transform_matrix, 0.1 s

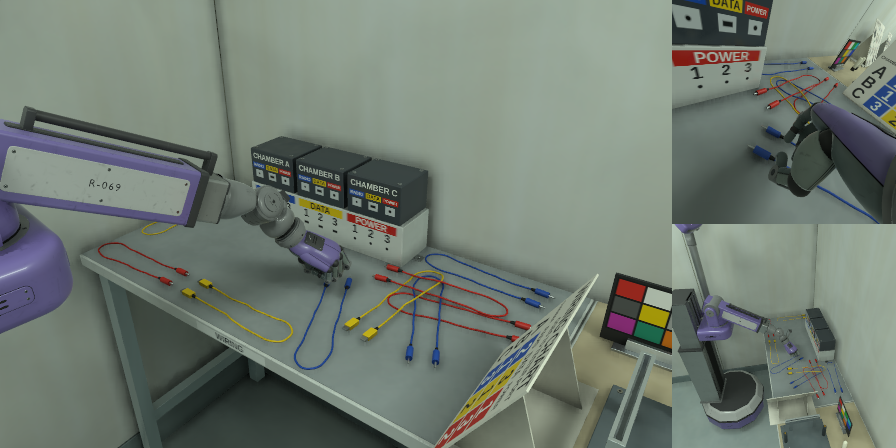R 624 -98 799, 22 19 -96, 57 -82 -3, 3, tips 18 32 104, 18 64 105, 6 36 87, -9 31 78, -18 32 70. Base. Camera -43 -806 1423, 62 63 -46, 70 -71 -2
matrix: 0.789 0.573 0.220 0.624 0.541 -0.819 0.192 -0.098 0.291 -0.032 -0.956 0.799; gripper: 0.003; thumb: 0.018 0.032 0.104; index: 0.018 0.064 0.105; middle: 0.006 0.036 0.087; ring: -0.009 0.031 0.078; little: -0.018 0.032 0.070
base: 0.000 0.000 0.000

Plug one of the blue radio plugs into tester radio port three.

matrix: 0.796 0.563 0.225 0.629 0.528 -0.826 0.197 -0.091 0.296 -0.038 -0.954 0.785; gripper: 0.004; ring: -0.009 0.031 0.077
